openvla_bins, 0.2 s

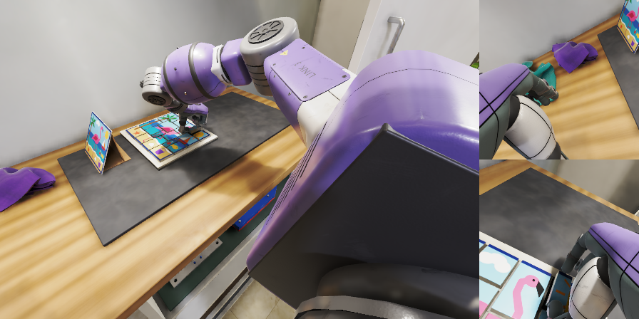R -155 -105 695, -12 65 75, 70 -48 53, 24, tips 16 20 107, 17 73 108, 7 45 65, -11 42 58. L -305 73 221, 0 77 64, 87 31 -38, 96, tips 15 12 123, 21 -106 124, 4 -106 125, -13 -107 122. Base. Head -61 40. Camera 403, 0 -77 -64

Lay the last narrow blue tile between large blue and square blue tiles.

128 130 130 125 132 125 24 128 128 128 128 128 128 128 128 128 128 128 128 128 128 128 128 128 128 255 128 128 128 128 128 128 128 128 128 128 128 128 128 128 128 128 128
